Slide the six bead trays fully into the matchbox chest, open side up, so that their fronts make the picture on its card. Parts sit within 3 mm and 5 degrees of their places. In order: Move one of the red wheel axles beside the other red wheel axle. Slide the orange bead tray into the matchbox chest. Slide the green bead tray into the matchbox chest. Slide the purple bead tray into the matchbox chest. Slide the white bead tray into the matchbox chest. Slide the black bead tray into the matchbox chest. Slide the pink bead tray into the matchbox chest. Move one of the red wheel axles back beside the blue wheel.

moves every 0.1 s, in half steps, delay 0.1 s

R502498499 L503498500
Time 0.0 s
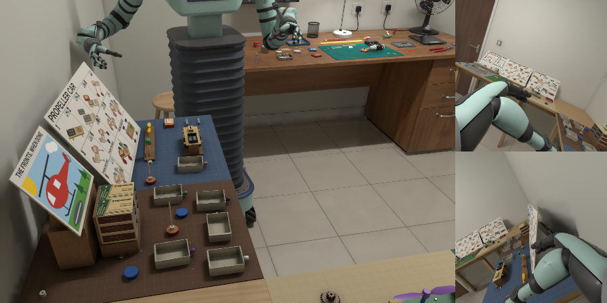C532 R394605581591529471468505405081t513490603i518589604m503590605e377590687 L549585572440531427426513566081t513510603i518411604m503411605e553615682

B501501498
R501496502 L500498500 B503505493
B507511486
B511516479
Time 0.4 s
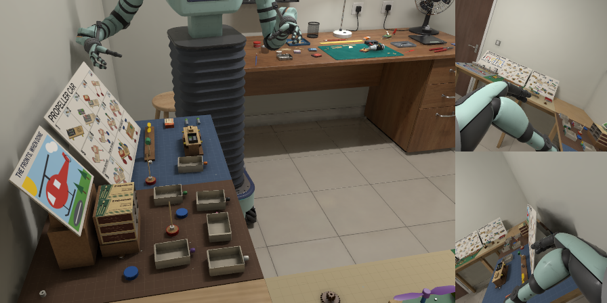C532 R394606582591529469466505406081t513490603i518589604m503590605e378590688 L548585571439531428427513567081t513510603i518411604m503411605e555615681

R510496497 B514521472
B518526466
B522531460
B525535454
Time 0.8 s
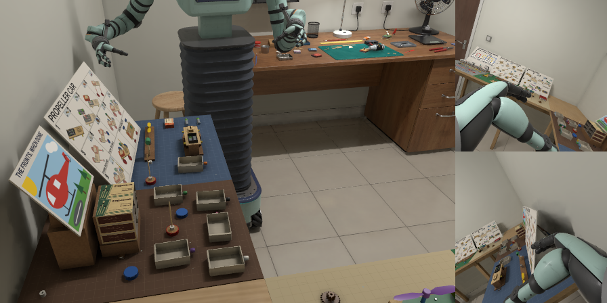C532 R399605586587529461458505409081t513490603i518589604m503590605e390590693 L551585561432531434434513574081t513510603i518411604m503411605e566615671

B527539448
B530542443
B533546438
B536549434
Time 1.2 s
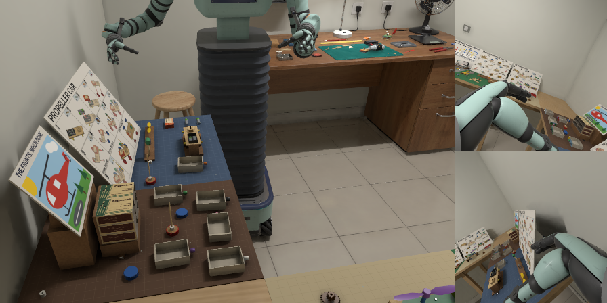C532 R406605593579529447443505418081t513490603i518589604m503590605e415590699 L552585543422531446447513584081t513510603i518411604m503411605e584615650

B538551431
B539553428
B541555425
B542557423
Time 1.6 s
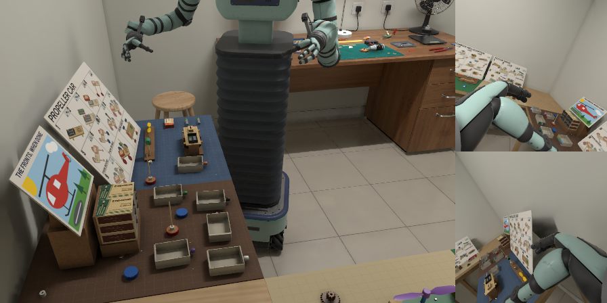C532 R418605599566529431427505432081t513490603i518589604m503590605e448590701 L550585519412531464467513593081t513510603i518411604m503411605e604615617

B542557423
B543557422
B543557422
B542556423
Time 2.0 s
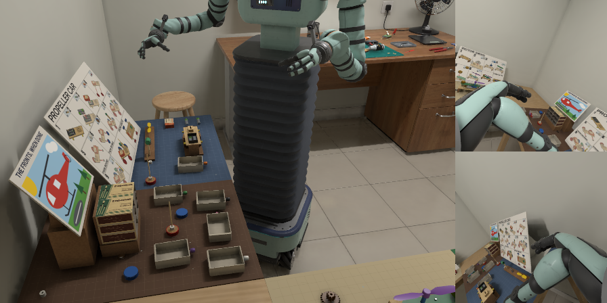C532 R432605604547529417413505452081t513490603i518589604m503590605e486590696 L541585494406531486490513599081t513510603i518411604m503411605e617615577

B541555425
B540554427
B539553429
B537550433
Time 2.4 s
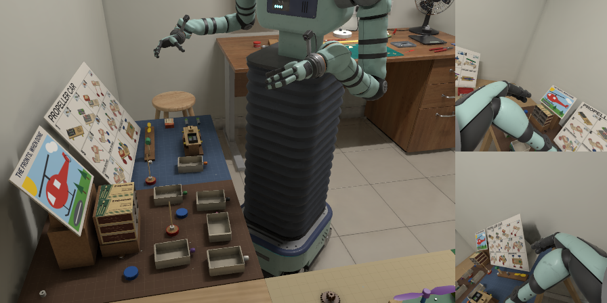C532 R446605604527530408404505473081t513490603i518589604m503590605e520590681 L526585472405531508513513598081t513510603i518411604m503411605e619615535

B534547436
B532544441
B529541446
B526536451
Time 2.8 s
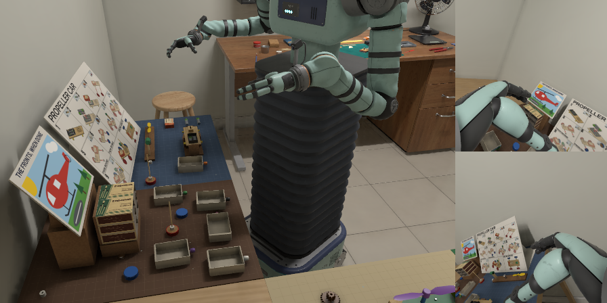C532 R458605602509530405400505492081t513490603i518589604m503590605e546590663 L511585457409531526532513594081t513510603i518411604m503411605e614615500

B523532457
B520528463
B516523469
B512518475
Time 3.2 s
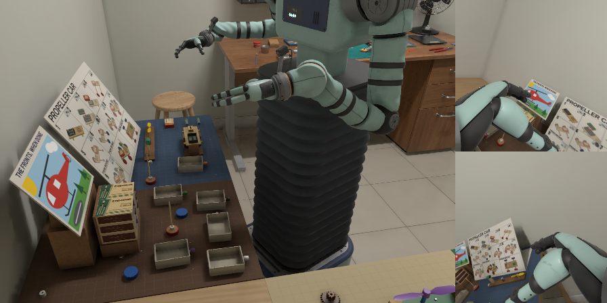C532 R465605599497530405400505505081t513490603i518589604m503590605e561590648 L499585449413531538543513589081t513510603i518411604m503411605e607615477

B509514483
B505508490
hold
hold
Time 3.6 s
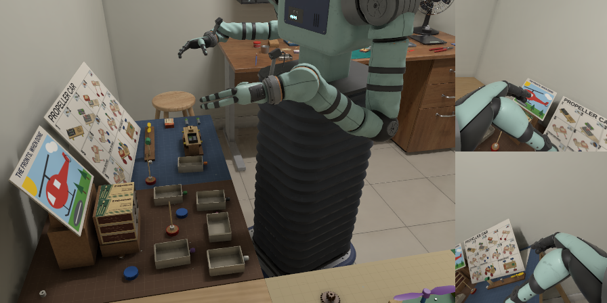C532 R468605598492530405401505510081t513490603i518589604m503590605e567590641 L494585446415531542548513587081t513510603i518411604m503411605e603615468

hold
hold
hold
hold
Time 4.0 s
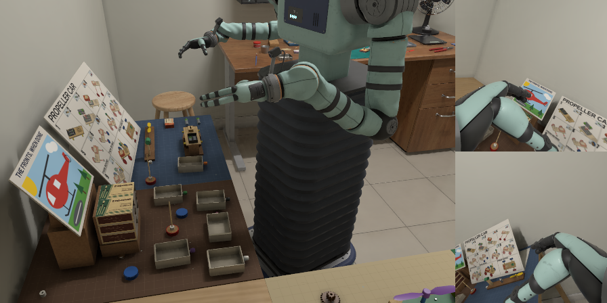C532 R467605599492529405401505509081t513490603i518589604m503590605e567590641 L495585447415531542547513587081t513510603i518411604m503411605e602615468

hold
hold
hold
R500498500 L500500500
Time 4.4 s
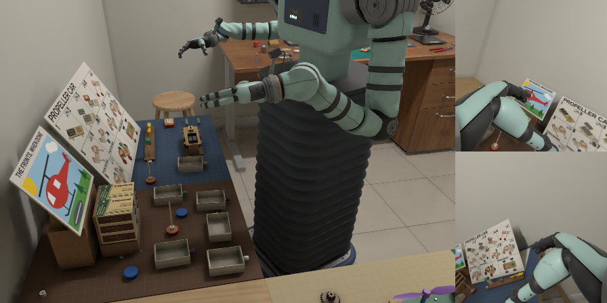C532 R467605599492530405401505509081t513490603i518589604m503590605e567590641 L495585447415531542547513587081t513510603i518411604m503411605e603615468

R502506499e499502506 L500508497e498510501
R500520497e499510508 L500520497e497524503
R499534498e498524507 L499534498e497538503
R499542498e498532501 L499546498e500544503
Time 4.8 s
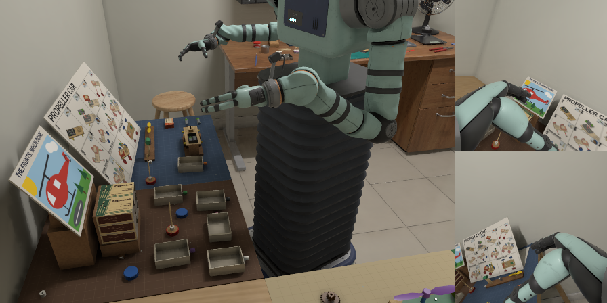C532 R468609599492529405401505510081t513490603i518589604m503590605e567591642 L495589447415531542547513587081t513510603i518411604m503411605e603617468

R500548497e499538498 L499550498e503546503
R500546497502500499500e499536498 L500546500502500499500e500544503
R500538500e499534498 L502540499e498542501
R500534500e499534498 L500536497e498542501
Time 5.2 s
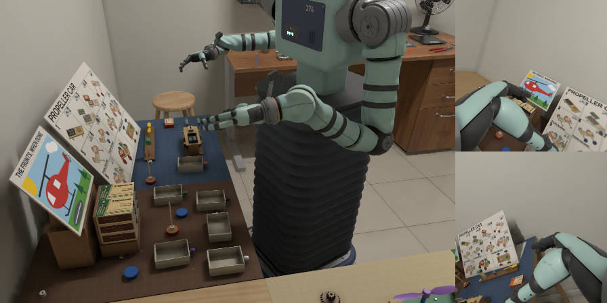C532 R467619599493530405401506510081t513490603i518589604m503590605e566599641 L494599447415532542547512587081t513510603i518411604m503411605e603627469

R502536499e500534497 L502536499e497542500
R502536499e500534497 L502536499e499544498
R502536499e499534496 L500536497e497544500
R500534497e499534496 L499534498e497542500
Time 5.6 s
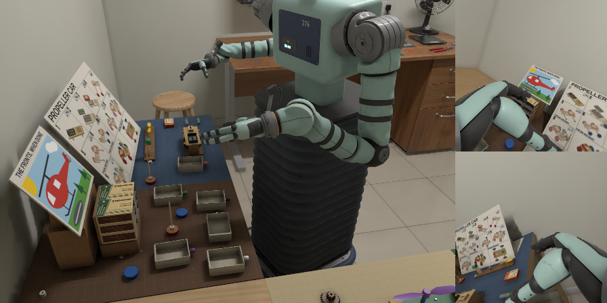C532 R467629599493530405401506510081t513490603i518589604m503590605e566607641 L494609447415532542548512587081t513510603i518411604m503411605e602637469

R500532500e499534493 L500534500e499542498
R500532500e499534493 L503532500e497542500
R502526499498500501500e500530497 L503524500498500501500e493542498
R502512499e502520499 L502510499e492532496
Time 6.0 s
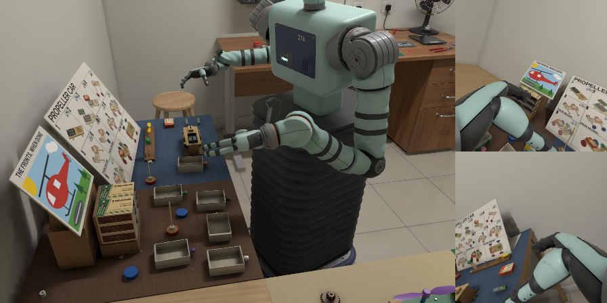C532 R467637599493530405401506510081t513490603i518589604m503590605e566615639 L494617447415532542547512587081t513510603i518411604m503411605e602646469

Re502508499 Le496514498
hold
hold
hold
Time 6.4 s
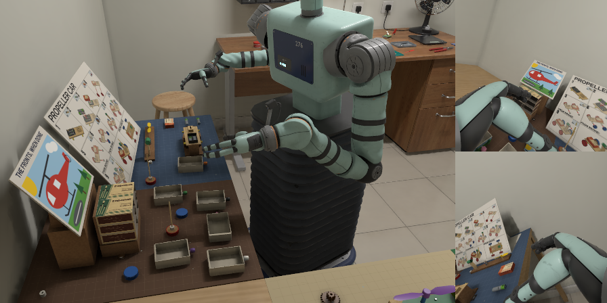C532 R467638599492530405401505510081t513490603i518589604m503590605e566617639 L494618447415531542547513587081t513510603i518411604m503411605e600650468

hold
L493500488496508493500t500495501i500505501m500505500
L488498476491518486500t500490501i500510501m500511500
L490498472488526482500t500489501i500513501m500512500
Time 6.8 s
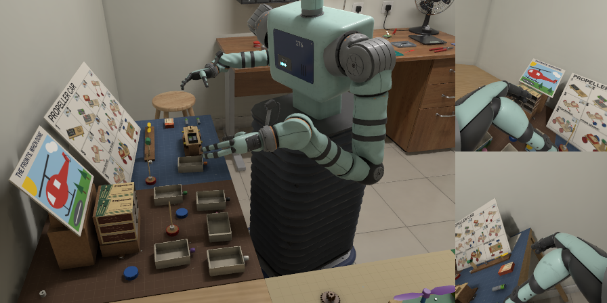C532 R467638599492529405401505510081t513490603i518589604m503590605e566617639 L493618445418536545552513584081t513507604i518415605m503413605e600649465

L491498474484530477500t500488500i500511500m500512500
L494498477478534474500t500489500i500510500m500511500
L495498478476536473500t500493500i500503500m500503500
L494498479475536476500t500499500m500501500
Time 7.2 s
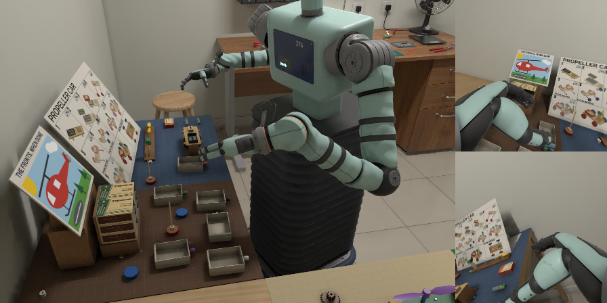C532 R467638599492530405401505510081t513490603i518589604m503590605e566617639 L492619441435553555570513570055t513495605i518428606m503427605e599639440

L495498481472536479500t500498500i500501500m500501500
L496500483469536481500t501487499i500509499m500506499e476444442
L497500484469536484500t500499500i500501500m500502500e472452456
L496502485469538484500t500496500i500503500m500502500e470454463
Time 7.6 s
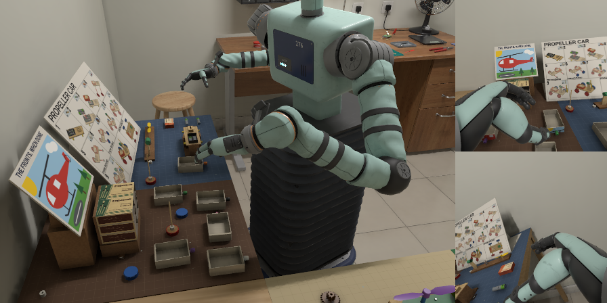C532 R467638599492530405401505510081t513490603i518589604m503590605e566617639 L491620436464576554590512542041t513486604i518434605m504431605e595625423

L496502485467538488500t499505500i500498500m500499500
L496502488465536492500
L496504488465536492500
L494506489465536495500t500501500
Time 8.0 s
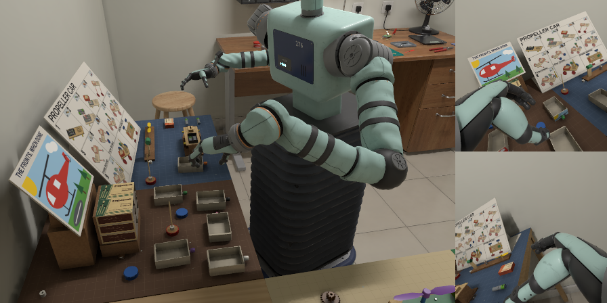C532 R467638599492530405401505510081t513490603i518589604m503590605e566617639 L491621433483589542598512515045t513489605i518432605m504431605e588616416

L495506491466536499500
L497508490466536502500
L496510488465536505500
L494510489465536508500e481508508
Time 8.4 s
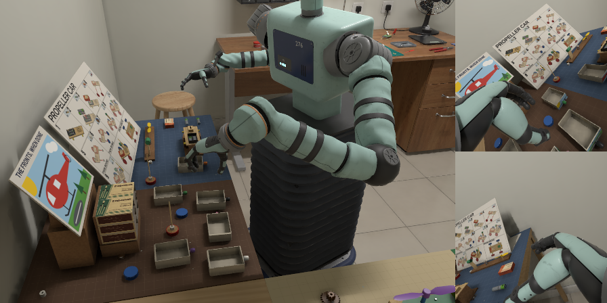C532 R467638599492530405401505510081t513490603i518589604m503590605e566617639 L489624429493598517597511480046t512490605i518432605m504431605e582612414

L493514488465536511500
L491516489466536512500
L491518489467536514500
L489522486470536517500
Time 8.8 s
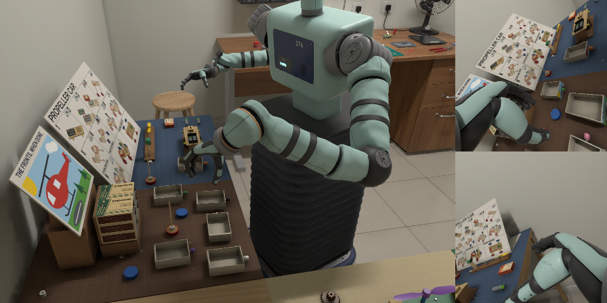C532 R467638599492530405401505510081t513490603i518589604m503590605e566617639 L487628426486599494587509451046t513490605i518432605m504431605e579614416

L487524485471536521500
L485528484472536523500
L482532484473536524500
L480534485478532523500
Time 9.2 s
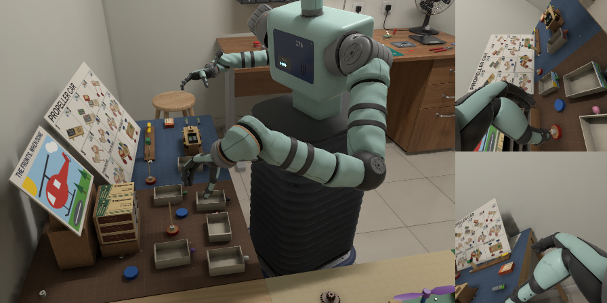C532 R467638599492530405401505510081t513490603i518589604m503590605e566617639 L483634422466592480568509427046t513490605i518432605m504431605e579619420

L479536486482530522500
L480536488485524520500e486530527
L484530490490518516500
L491516495494510508500
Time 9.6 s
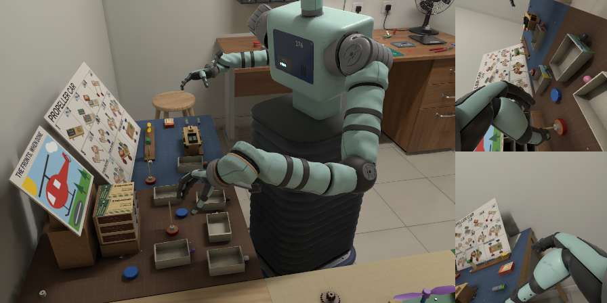C532 R467638599492530405401505510081t513490603i518589604m503590605e566617639 L477643419448582478550509414046t513490605i518432605m504431605e577626425

L499502498497502503500
L501496502
hold
hold
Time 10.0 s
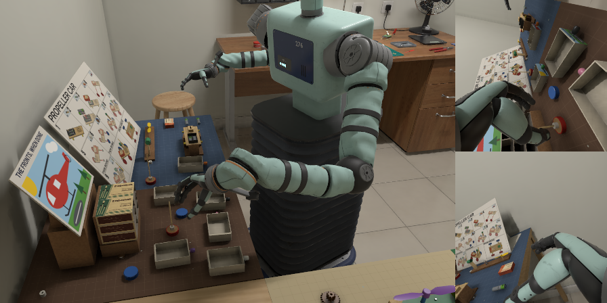C532 R467638599492530405401505510081t513490603i518589604m503590605e566617639 L476644418445581478547508412046t513490605i518432605m504431605e576627427

hold
L503496500
L503494500
hold
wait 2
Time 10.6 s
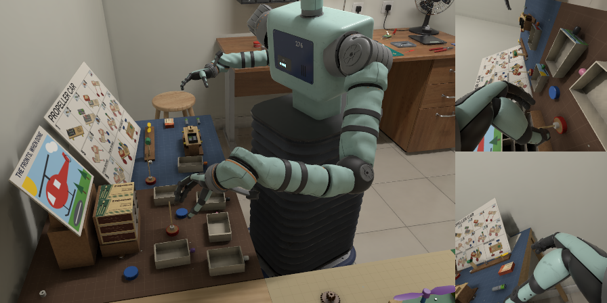C532 R467638599492530405401505510081t513490603i518589604m503590605e566617639 L476643418445581478547508412046t513490605i518432605m504431605e576627426

L492516494
L483534488
L479538486498500501500
L480536488
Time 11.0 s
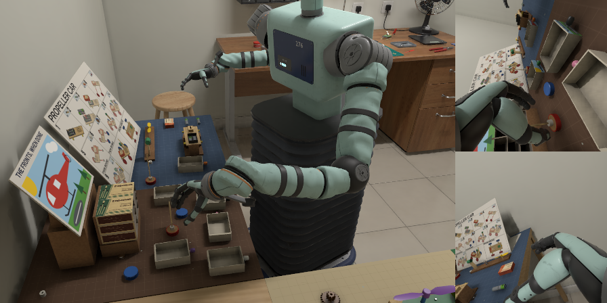C532 R467638599492530405401505510081t513490603i518589604m503590605e566617639 L473649416445581478547508412046t513490605i518432605m504431605e573627428

L482532491
L484524493t500498500i500502500m500502500
L489516493t500496500m500501500
L493510498t500498500m500502500
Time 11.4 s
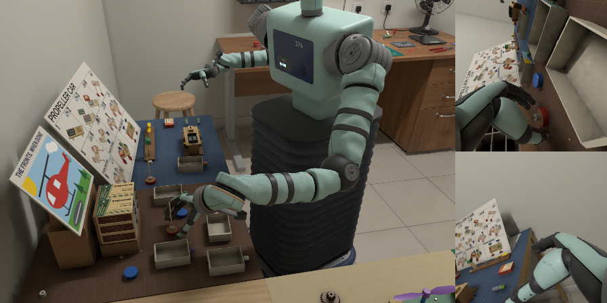C532 R467638599492530405401505510081t513490603i518589604m503590605e566617639 L469656414445580478547508412045t513489605i518433605m504432605e568628430

L497504500t500497500i500502500m500501500
Lt500501500i500501500
Lt500501500i500499500m500501500
Lt500498500i500503500m500502500
Lt500492500i500505500m500508500
Lt500490500m500510500
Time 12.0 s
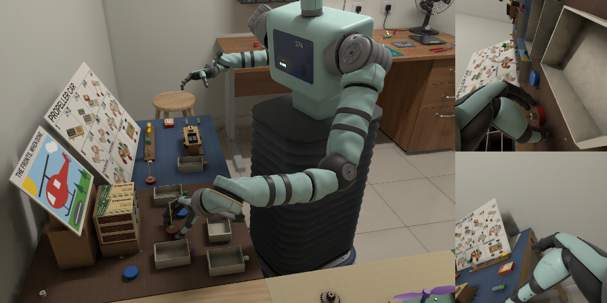C532 R467638599492530405401505510081t513490603i518589604m503590605e566617639 L468657414445580478547508412041t513487605i518434605m504433605e567628431

Lt500496500i500505500m500505500
Lt500496500i500505500m500504500
Lt500500499i500501500m500499500
Lt501495499i500502500m500501500
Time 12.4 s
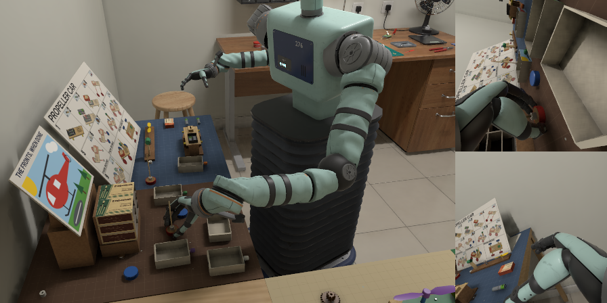C532 R467638599492530405401505510081t513490603i518589604m503590605e566617639 L468657414445580478547508412027t513480605i518440605m504442605e567628431

Lt501492498i500503499m500501499
L501494502i500504499
L501478504t500493499i500506499m500502500
L500460510500502500500
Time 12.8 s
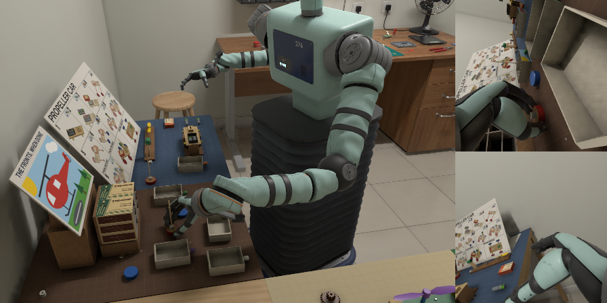C532 R467638599492530405401505510081t513490603i518589604m503590605e566617639 L468657414445580478547508412025t513478604i518440606m504443604e567628431

L494448531500506500500t501494499
L489446553500510500500t501492498i499507498m500502499
L484452572500510500500i499508498
L480462586500510500500t502490498i499509498m500503499
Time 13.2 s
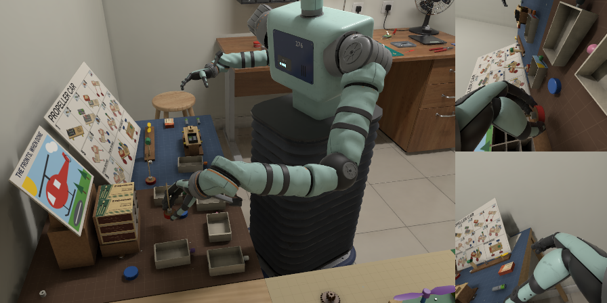C532 R467638599492530405401505510081t513490603i518589604m503590605e566617639 L467647421444580480544507410023t512478604i518440606m504444605e567626429

L479474592500512500500e474508522
L478484593503512500500
L478492593503512500500
L478498593500512500500
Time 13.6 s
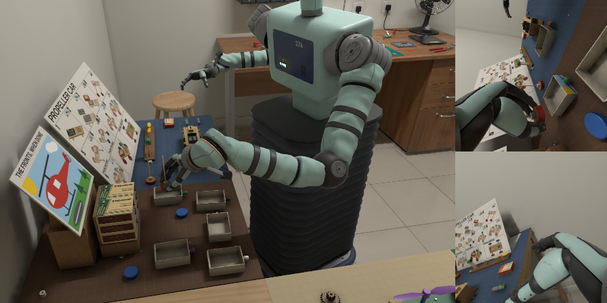C532 R467638599492530405401505510081t513490603i518589604m503590605e566617639 L462641441443581484536507407023t513478604i518441605m503444605e562627433

L478502593500512500500
L479508595501512502500
L479514592501512502500e471514547
L480522586500512500500
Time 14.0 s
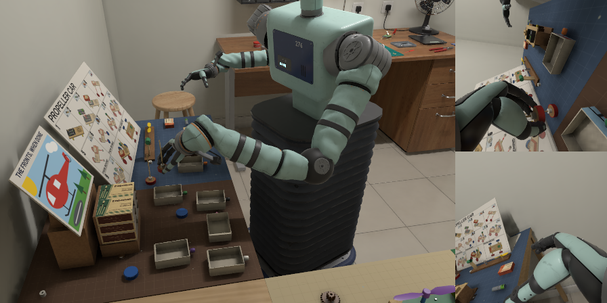C532 R467638599492530405401505510081t513490603i518589604m503590605e566617639 L457642459442581489529507405023t513478604i517441605m503444605e555629440

L484532572500510500500
L490538554501508502500
L495538532501508502500
L499532514500506500500e498504507
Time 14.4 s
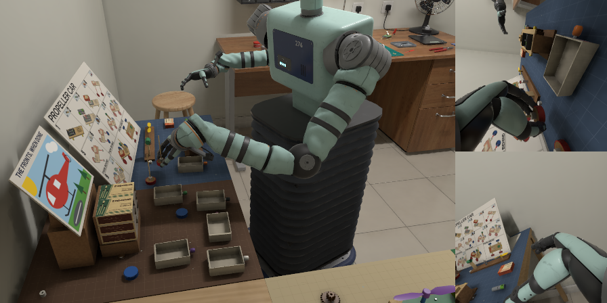C532 R467638599492530405401505510081t513490603i518589604m503590605e566617639 L452650479441581494520508402023t513478604i517441605m503444605e550632449

L501516504e499500498
Le500498497
hold
Lt500491498i500507499m500502500
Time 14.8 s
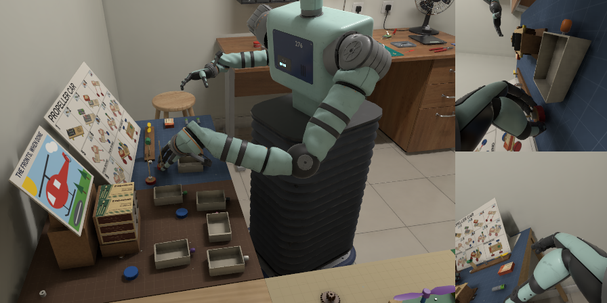C532 R467638599492530405401505510081t513490603i518589604m503590605e566617639 L452655481441581496518508402023t513478604i517441605m503444605e550632450

L503498500
L503504500
L501510502t501492498
L500508500t501493498i500506498m500501499
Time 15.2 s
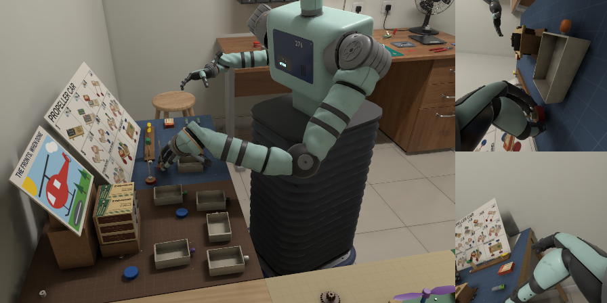C532 R467638599492530405401505510081t513490603i518589604m503590605e566617639 L452656481441581496518508402023t512478604i518440606m503444605e550632450

L502504499t501495499i500504499
Lt500498500i500501500m500501500
Lt500501500i500499500m500499500
Lt500501500i500499500m500498500
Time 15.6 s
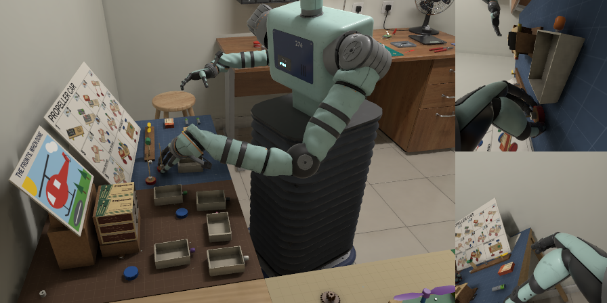C532 R467638599492530405401505510081t513490603i518589604m503590605e566617639 L452657481441581496518508402023t512478604i518440605m503444605e550633450

Lt500502500i500498500m500497500
Lt500502500i500497500m500497501
Lt500505500i500495500m500493501
Lt501509500i500490500m500490500
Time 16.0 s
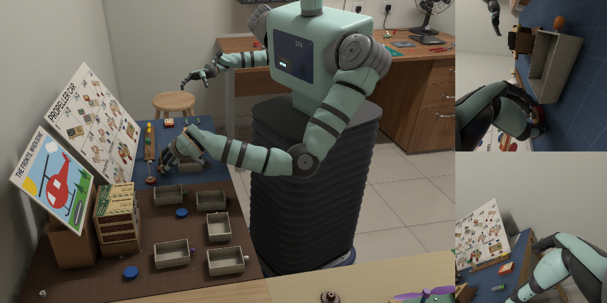C532 R467638599492530405401505510081t513490603i518589604m503590605e566617639 L452657481441581496518508402028t512481604i518438606m503442605e550633450

Lt501508500i500493500m500491500
Li500498500
Lt501503500
Lt501503500
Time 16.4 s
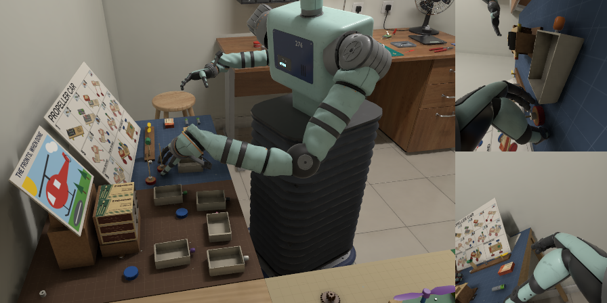C532 R467638599492530405401505510081t513490603i518589604m503590605e566617639 L452657481441581496518508402045t512489604i518430606m503432605e550633450

L504496499t501503500i499500500m500499500
L513484500t501503500
L521472501t500503500i500498500m500497500
L528464503
L533458502i500497500m500497500
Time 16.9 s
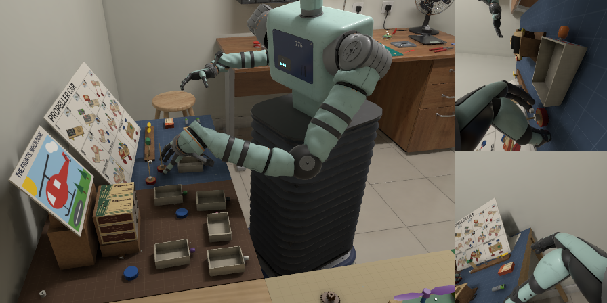C532 R467638599492530405401505510081t513490603i518589604m503590605e566617639 L454654481441581495518507402049t513492604i517430606m503430605e552633449

L533452502t500503500i500496500m500496500
L535452502m500498500
L546460506t500507500i500493500m500493500
L557468510499504498500t500507500i500493500m500493500
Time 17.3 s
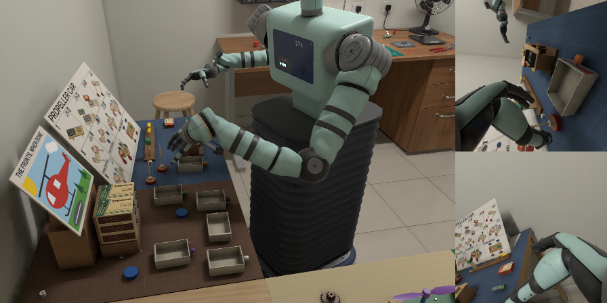C532 R467638599492530405401505510081t513490603i518589604m503590605e566617639 L460646481441581495518507402055t513494604i518427606m503426605e556632444

L571472514496506495500e531502477
L580474519492508494500e532502479
L569496518492508494500
L553518514495508494500
